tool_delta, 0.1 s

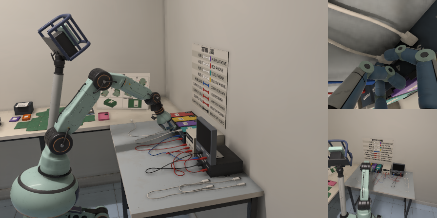R 32 689 1717, 44 89 10, 85 -45 29, 22, tips 0 28 102, 14 4 134, -15 2 135. Base. Camera 710, -1 30 95, 100 2 0

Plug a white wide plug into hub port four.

R500503501500500500485t500500498i490499495m509500496
